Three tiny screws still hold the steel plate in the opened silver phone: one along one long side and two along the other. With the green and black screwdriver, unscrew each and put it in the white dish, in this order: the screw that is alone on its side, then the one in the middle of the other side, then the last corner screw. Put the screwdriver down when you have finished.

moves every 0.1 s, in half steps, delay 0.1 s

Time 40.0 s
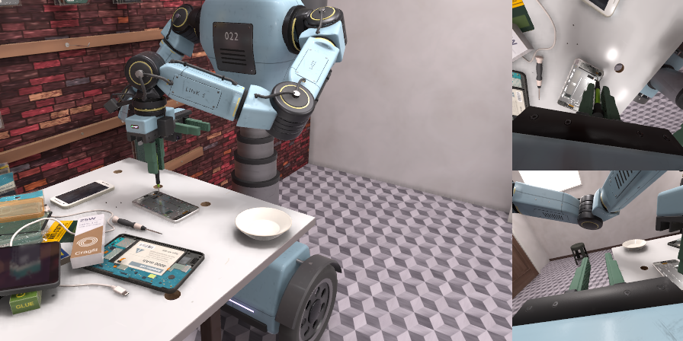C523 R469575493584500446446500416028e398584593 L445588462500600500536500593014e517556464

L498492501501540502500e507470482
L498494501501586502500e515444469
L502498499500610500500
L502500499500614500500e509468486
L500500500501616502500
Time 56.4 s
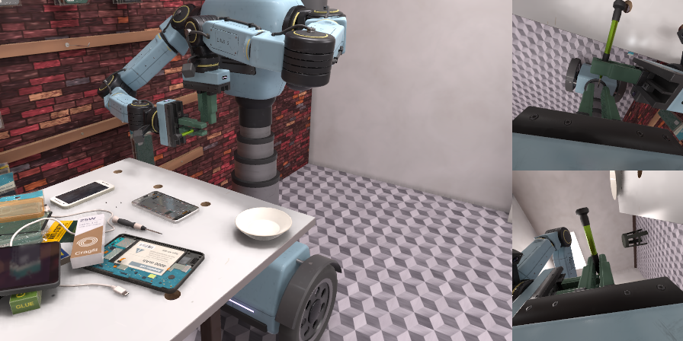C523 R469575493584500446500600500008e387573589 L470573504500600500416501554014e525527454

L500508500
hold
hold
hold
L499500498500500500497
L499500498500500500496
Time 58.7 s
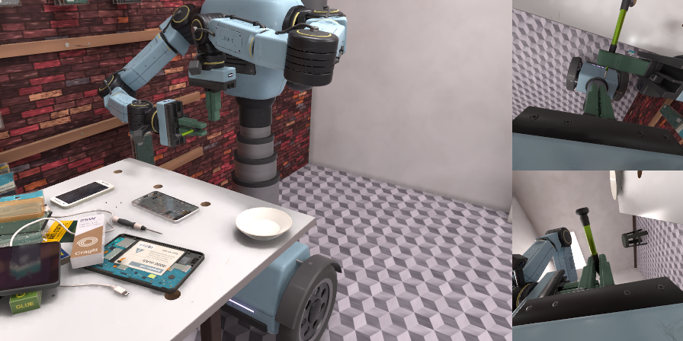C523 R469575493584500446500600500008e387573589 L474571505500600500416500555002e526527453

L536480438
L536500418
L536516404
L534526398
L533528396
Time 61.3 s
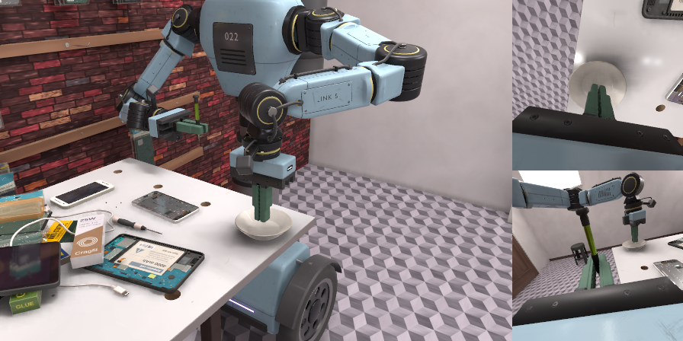C523 R469575494584500446446501416008e399585593 L503597422500600500416500555002e569534455

L500514500
L500508500
hold
L500502500
hold
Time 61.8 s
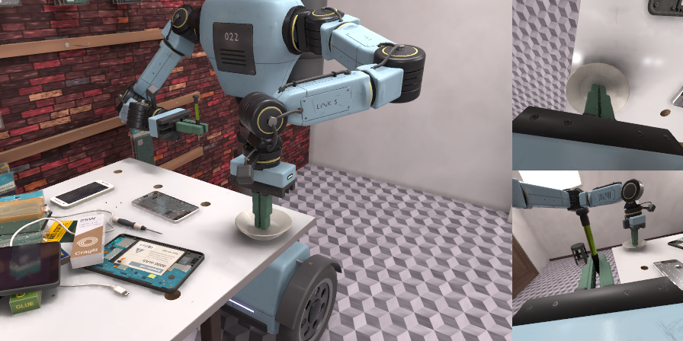C523 R469575494584500446446501416008e399585593 L503600422500600500416500555002e569535456

hold
hold
L500500500500500500510
hold
hold
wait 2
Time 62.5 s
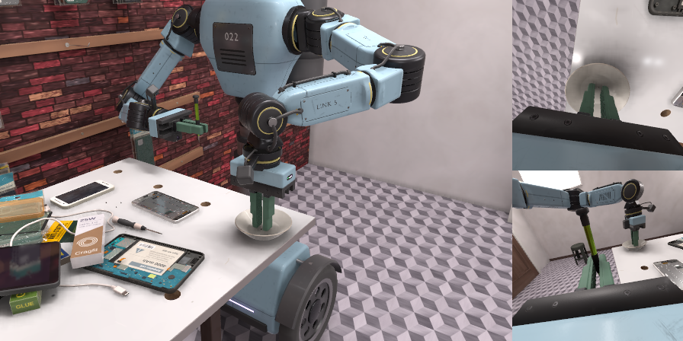C523 R469575494584500446446501416008e399585593 L503600422500600500416500555012e569535455

hold
L500486500500500500516
L498472501
L493456508
L487448520
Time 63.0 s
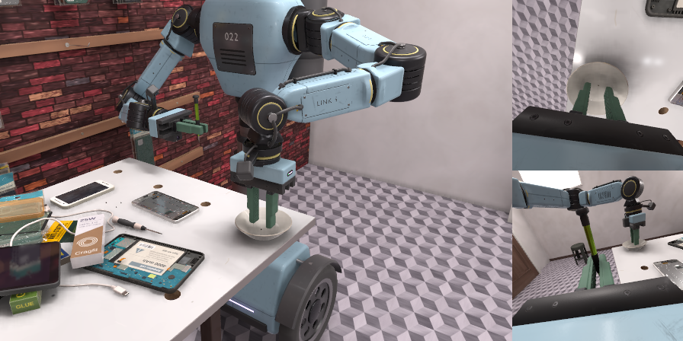C523 R469575494584500446446501416008e399585593 L502597422500600500416500555028e569534455

L469450545
L451456571
L439460585
L437460589
L438462591e456484488
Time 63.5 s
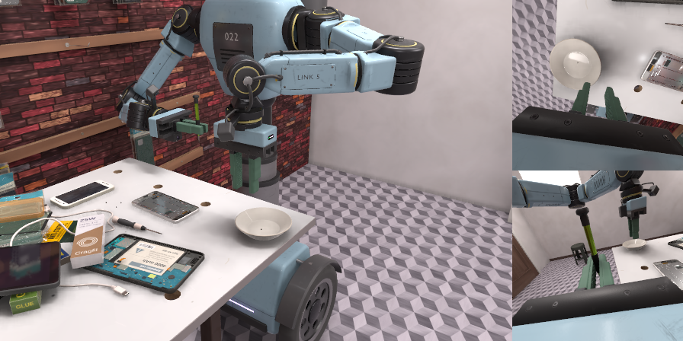C523 R469575494584500446446501416008e399585593 L493585436500600500416500555028e566531454

L440462590e449484488
L438460588
L438460588
L440462590
L440462590
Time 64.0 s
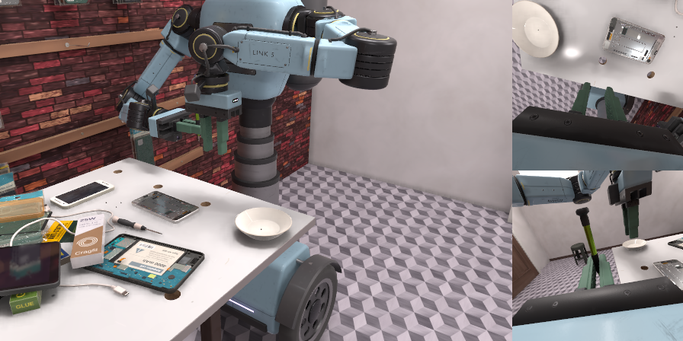C523 R469575494584500446446501416008e399585593 L477574460500600499416501555028e551528451

L438460588
L441464589
L459484585
L478504578e452496509
Re494496499 L502516560
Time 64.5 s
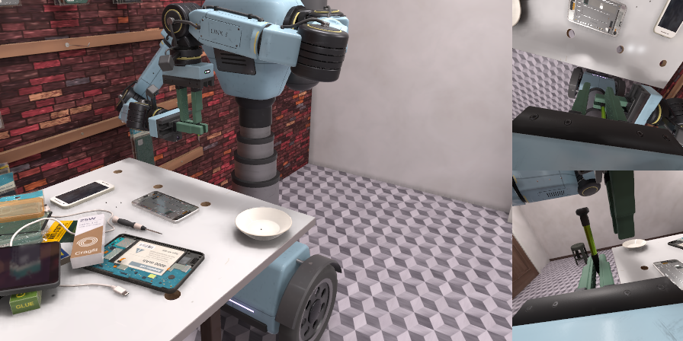C523 R469575494584500446446501416008e399585593 L462566484500600499416501555028e528524453

L515516541
L515512526
L512508516
hold
hold
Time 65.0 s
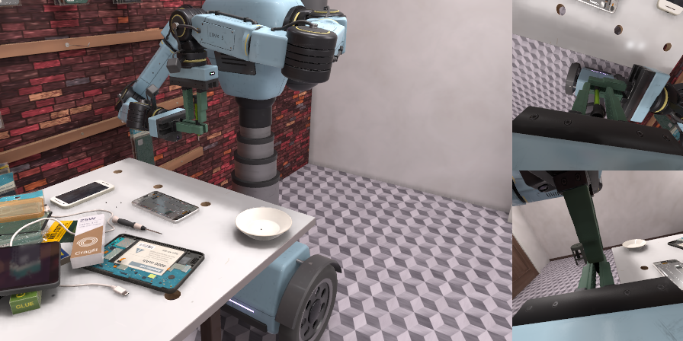C523 R469575494584500446446501416008e398584593 L464569495500600499416500555028e525525454

L500500500
hold
L500500500500500500472
hold
hold
hold
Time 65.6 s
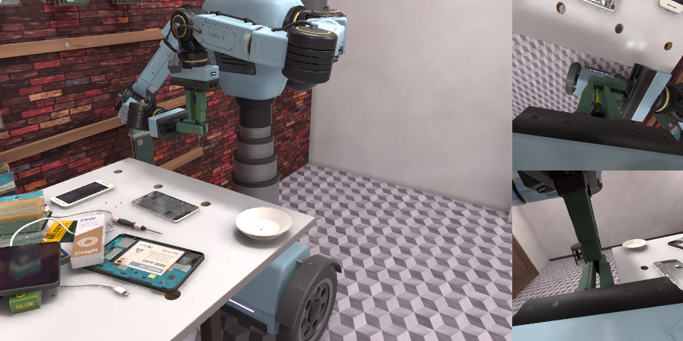C523 R469575494584500446446501416008e398584593 L464569495500600500416500555015e525525454

hold
hold
R500500500500500500520
hold
hold
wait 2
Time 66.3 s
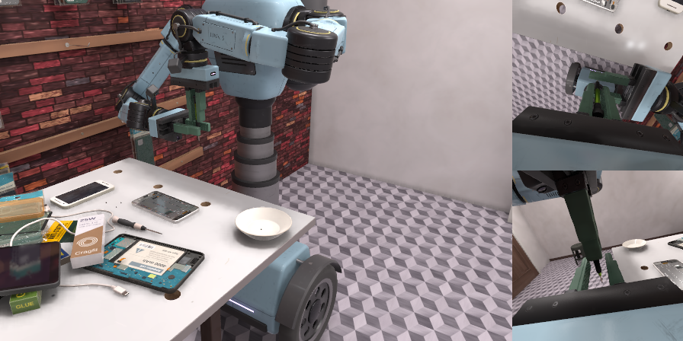C523 R469575494584500446446501416028e398584593 L464569495500600499416500555014e525525453

hold
L505500496
L516498491
L525498479
L528498464500502500500
L512504446500510500500
L485512426500520500500
